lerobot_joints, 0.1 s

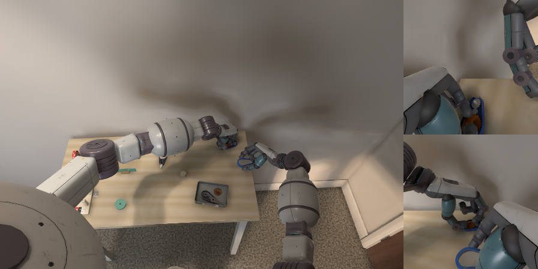R joints 37 31 -21 68 90 -66 -16, 712 -230 47, -28 66 -70, 92 39 0, 18, tips 24 29 153, 22 87 155, 8 46 85. L joints 67 9 -79 58 43 -43 28, 815 -129 6, 0 0 -100, -87 50 0, 5, tips 25 -40 133, 27 -74 135, 9 -56 79. Torso joints 557. Base. Camera 45 -230 1171, 56 17 -82, 27 -96 -1
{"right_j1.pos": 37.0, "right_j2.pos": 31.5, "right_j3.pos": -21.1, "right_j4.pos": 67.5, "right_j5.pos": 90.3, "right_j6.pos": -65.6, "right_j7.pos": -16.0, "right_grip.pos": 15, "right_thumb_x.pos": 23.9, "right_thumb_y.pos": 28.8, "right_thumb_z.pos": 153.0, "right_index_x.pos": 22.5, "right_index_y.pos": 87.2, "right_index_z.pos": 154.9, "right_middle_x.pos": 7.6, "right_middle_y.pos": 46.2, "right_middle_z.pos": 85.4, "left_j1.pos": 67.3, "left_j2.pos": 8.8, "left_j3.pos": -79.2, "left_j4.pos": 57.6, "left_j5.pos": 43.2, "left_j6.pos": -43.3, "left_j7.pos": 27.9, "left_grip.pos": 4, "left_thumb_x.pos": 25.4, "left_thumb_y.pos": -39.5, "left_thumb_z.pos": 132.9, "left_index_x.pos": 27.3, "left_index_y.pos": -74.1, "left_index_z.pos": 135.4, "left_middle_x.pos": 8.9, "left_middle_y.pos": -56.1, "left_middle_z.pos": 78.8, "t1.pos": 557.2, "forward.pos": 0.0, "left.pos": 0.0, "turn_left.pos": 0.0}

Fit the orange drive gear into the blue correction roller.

{"right_j1.pos": 36.9, "right_j2.pos": 31.5, "right_j3.pos": -21.1, "right_j4.pos": 67.5, "right_j5.pos": 90.3, "right_j6.pos": -65.5, "right_j7.pos": -16.0, "right_grip.pos": 3, "right_thumb_x.pos": 26.2, "right_thumb_y.pos": 63.7, "right_thumb_z.pos": 141.7, "right_index_x.pos": 28.7, "right_index_y.pos": 50.3, "right_index_z.pos": 142.1, "right_middle_x.pos": 7.6, "right_middle_y.pos": 46.7, "right_middle_z.pos": 84.9, "left_j1.pos": 67.7, "left_j2.pos": 9.3, "left_j3.pos": -78.8, "left_j4.pos": 59.1, "left_j5.pos": 43.2, "left_j6.pos": -44.5, "left_j7.pos": 28.2, "left_grip.pos": 3, "left_thumb_x.pos": 24.3, "left_thumb_y.pos": -41.4, "left_thumb_z.pos": 132.9, "left_index_x.pos": 26.3, "left_index_y.pos": -75.1, "left_index_z.pos": 135.4, "left_middle_x.pos": 8.9, "left_middle_y.pos": -54.6, "left_middle_z.pos": 84.8, "t1.pos": 557.3, "forward.pos": -0.1, "left.pos": 0.0, "turn_left.pos": 0.0}
